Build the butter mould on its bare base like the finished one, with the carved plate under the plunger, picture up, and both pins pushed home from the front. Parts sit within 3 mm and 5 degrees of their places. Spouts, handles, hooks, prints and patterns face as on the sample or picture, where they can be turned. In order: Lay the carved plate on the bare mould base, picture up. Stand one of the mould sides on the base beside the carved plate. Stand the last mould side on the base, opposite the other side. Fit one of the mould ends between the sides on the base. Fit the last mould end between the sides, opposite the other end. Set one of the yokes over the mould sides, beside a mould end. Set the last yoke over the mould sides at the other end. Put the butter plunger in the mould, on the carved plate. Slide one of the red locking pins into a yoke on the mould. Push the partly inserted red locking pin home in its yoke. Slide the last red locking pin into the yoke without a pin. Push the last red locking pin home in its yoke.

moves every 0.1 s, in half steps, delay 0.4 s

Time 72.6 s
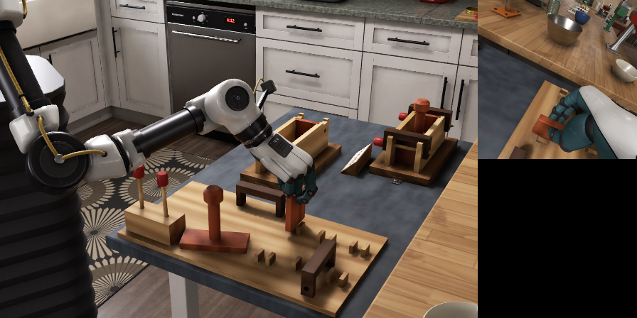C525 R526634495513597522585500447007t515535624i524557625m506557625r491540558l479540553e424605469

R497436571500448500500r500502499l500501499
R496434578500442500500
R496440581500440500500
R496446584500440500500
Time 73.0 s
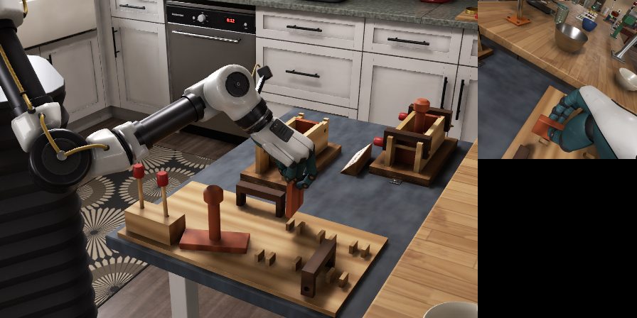C525 R526628499511597523590500457007t515535624i524557625m506557625r490541556l479541551e426603468

R496456584503440500500
R496466584501440501500
R494476582500438500500
R496486584500438500500
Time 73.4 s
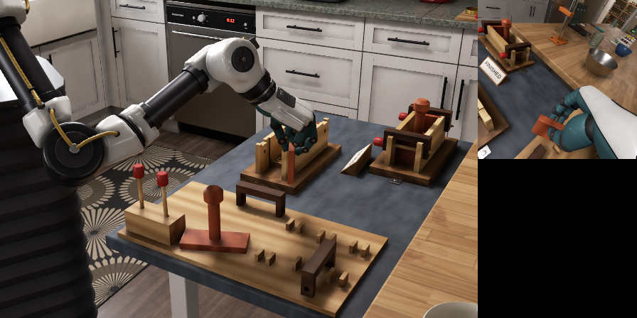C525 R525617513502597525600500492007t515535624i524557625m506557625r490543556l478542551e432601470

R494496582500440500500
R494506582500440500500
R494512579501442499500
R494516577501444499500
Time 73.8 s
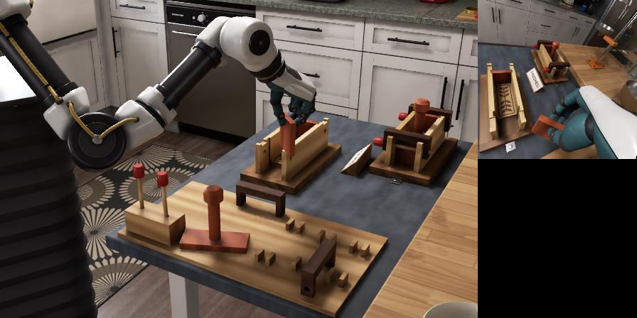C525 R524610529491597524595501532007t515535624i524557625m506557625r490543556l478542551e440600480

R494514565500452500500
R495512553500462500500
R495510531501478499500
R495510514501490499500
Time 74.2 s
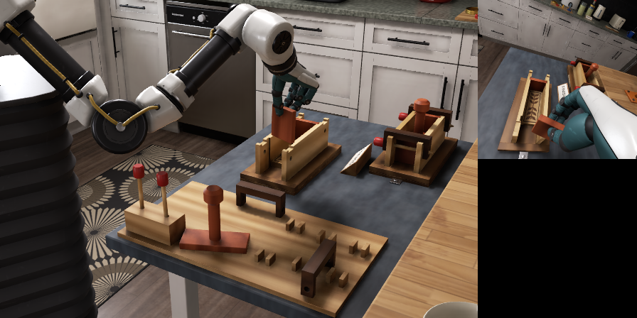C525 R523611545482597519574501567007t515535624i524557625m506557625r490543556l478542551e446598495

R497508503500496500500
R497504500
hold
hold
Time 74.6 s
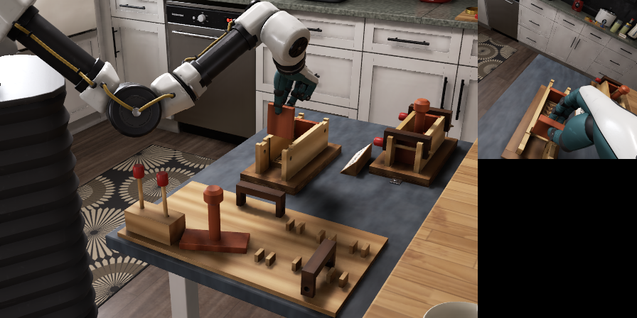C525 R522615556478597514554500584007t515535624i524557625m506557625r490543556l478542551e450595506

hold
hold
hold
hold
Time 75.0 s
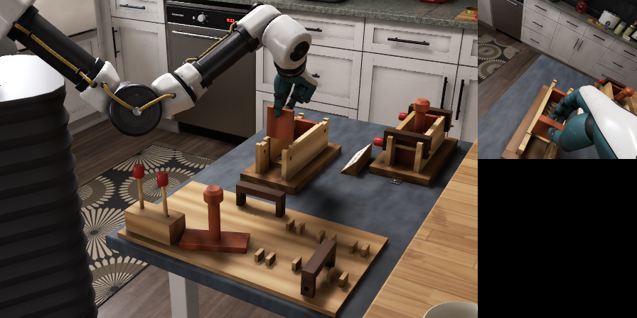C525 R522616556477597513552500585007t515535624i524557625m506557625r490543556l478542551e450595507

R496494499
hold
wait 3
R497500500501500499500
R497502500501500496500
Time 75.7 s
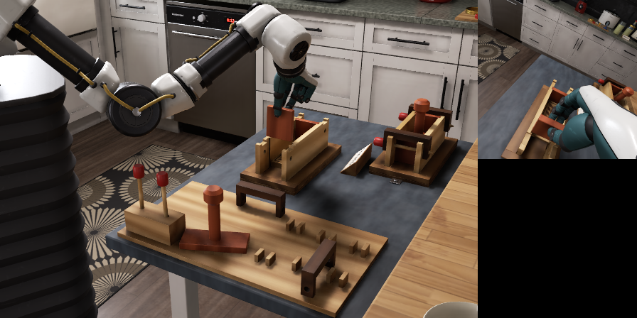C525 R522616556478597513552500585007t515535624i524557625m506557625r490543556l478542551e449595506

R497504500
R499504501
R499506501
R496508502
R496508502
R497508500
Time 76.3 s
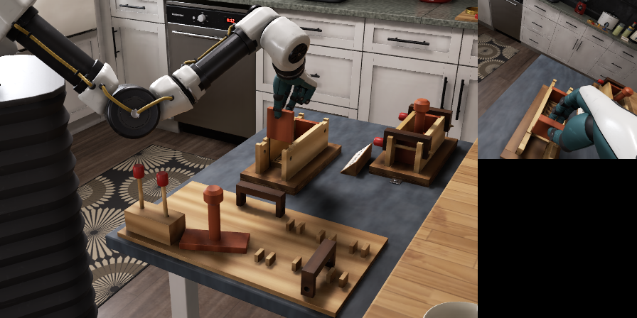C525 R522617555479597514552499585007t515535624i524557625m506557625r490543556l478542551e449596506

hold
hold
hold
hold
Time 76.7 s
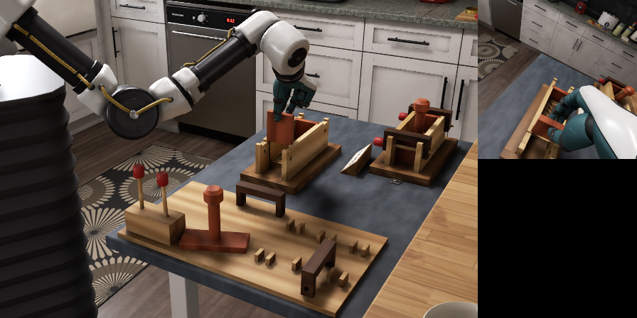C525 R522619556479597514552499585007t515535624i524557625m506557625r490543556l478542551e448597506

hold
R496498502
R496502502
R496512502
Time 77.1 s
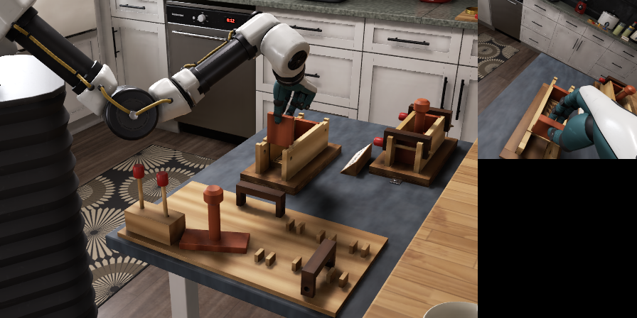C525 R522620556479597514552499585007t515535624i524557625m506557625r490543556l478542551e448597506

R497522500
R497534500
R499540501
R499544501500502500500t501514496i499493498m500492496
R499542501
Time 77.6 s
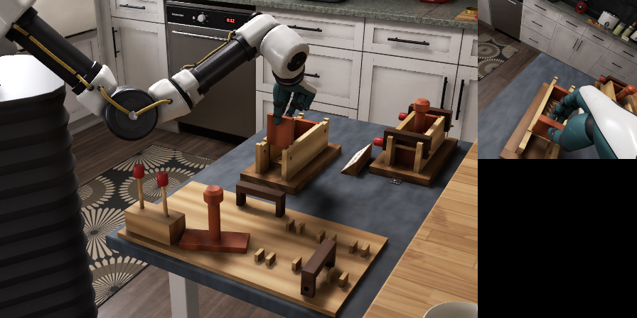C525 R522621556479597514552499585007t515535624i524557625m506557625r490543556l478542551e448597506

R497538500
R496530502
R496518502
R497508500
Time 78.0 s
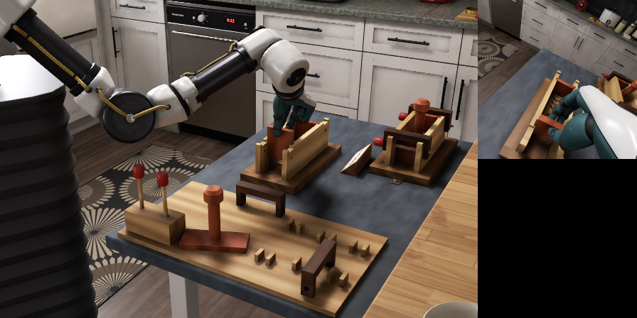C525 R522629556479597514553499585007t515535624i524557625m506557625r490543556l478542551e446599506

hold
hold
Rt500511496i499495498m499495497
Rt500504499i500498499m500498499
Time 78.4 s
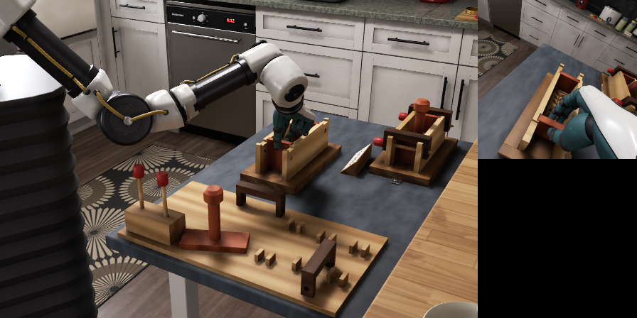C525 R522636556479597514553499585007t515535624i524557626m507557625r490543556l478542551e445600506

Rt500499500i500501500m500501500
R499496501t500497500i500503500m500503500
Rt500495500i500505500m500505500
Rt500483500i500517500m500517500r500498504l500498504
Ri500518500m500517500l500499503
Rt500489500i499513500r500498507l501498506
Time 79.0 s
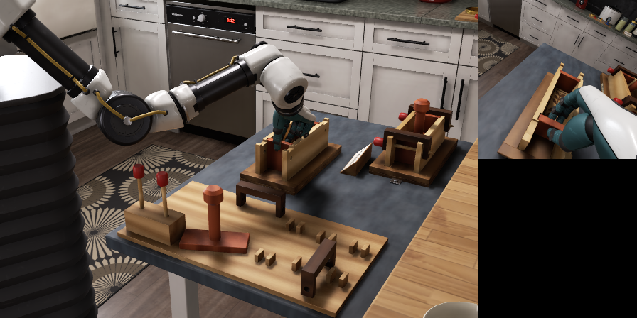C525 R522636556479597514553499585010t515533625i524558626m507558625r490543556l478542551e445600506

Rr500500504l501499503
Rr500500503l500500502
Rr500500502l500500502
Rr500500502l500499502
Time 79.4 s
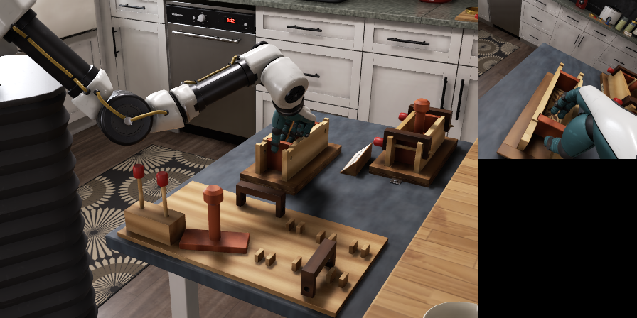C525 R522636556479597514553499585041t515518625i524574626m507574625r490541559l478540554e445600506

R497494500r500500502l501499503
R497476500r500500502
R496460499
R496460496499500499500r500499501
R493472488
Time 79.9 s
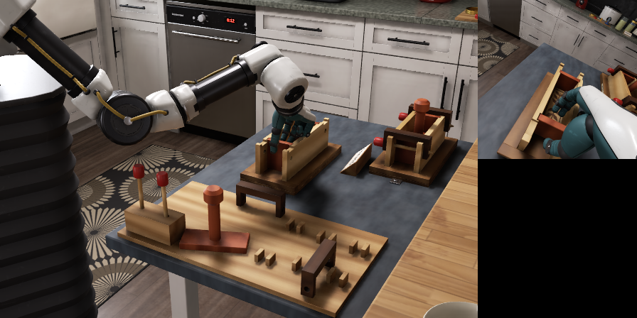C525 R522636556479597514553499585045t515517625i523576626m507577625r490541564l478539558e445600506

R485478467497500494500
R477478440493498490500
R464482409491498486500
R458492390488498483500
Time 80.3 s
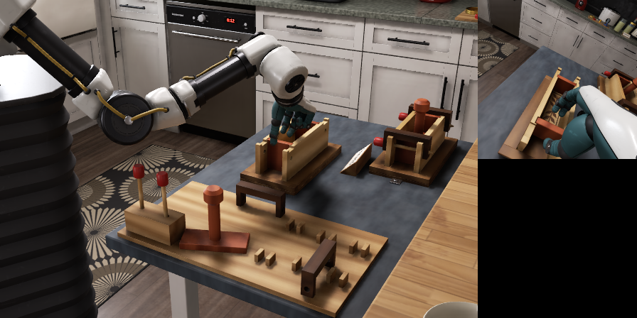C525 R522631555480597514553499585045t515517625i523576626m507577625r490540566l479539560e445599506

R455512381488498483500
R458530390488496483500
R464540406490496485500
R471538429493498488500
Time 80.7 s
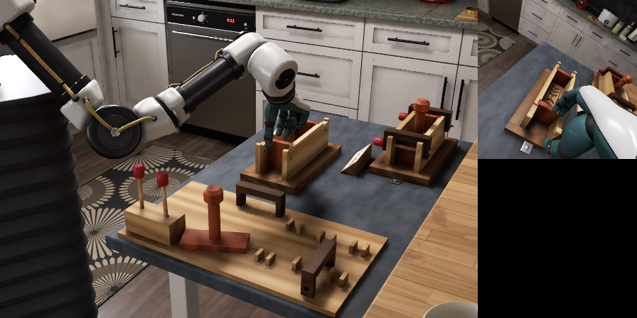C525 R518628542487599509552499585045t515517625i523576626m507577625r490540566l479539560e442602495

R482526455496500493500
R489514476497500497500
hold
hold
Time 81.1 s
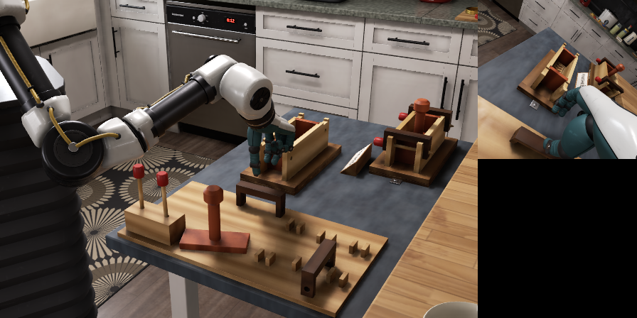C525 R511634521498600501551500586045t515517625i523576626m507577625r490540566l479539560e431600468

hold
hold
R499498501
hold
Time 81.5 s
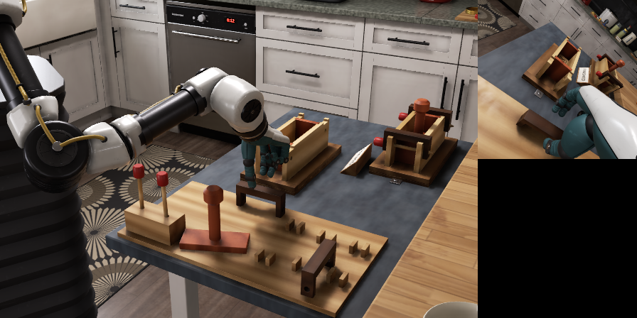C525 R509637516500600500551500586045t515517625i523576626m507577625r490540566l479539560e427598460

R500498503
R500498503
hold
R499498501
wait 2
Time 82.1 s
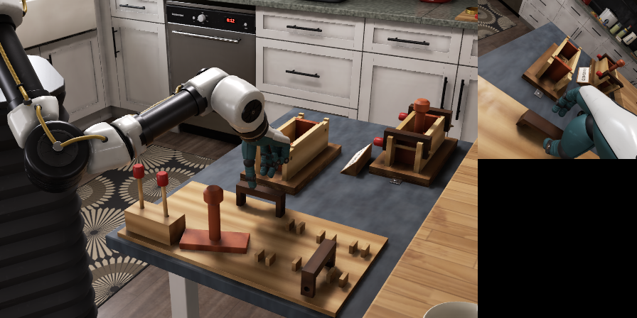C525 R509637516500600500551500586045t515517625i523576626m507577625r490540566l479539560e428598460

R499502501t500506500i500494500m500495500
R499508501
R500518503i500494500m500495500
R500526503t500505500i500494500m500495500
R500524503t500505500i500494500m500495500
R499514501t500505500i500494500m500495500
